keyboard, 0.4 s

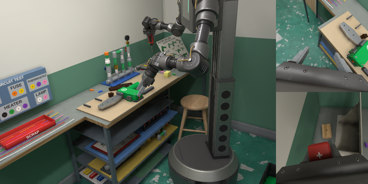R 87 522 2407, 17 82 54, 95 0 -30, 42. L -45 611 1358, -57 82 -2, -2 1 100, 84. Base. Camera 797, -3 41 91, 100 8 0

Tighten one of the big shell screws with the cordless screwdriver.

R> a27 r7 s87 i4 q12 l1 x10
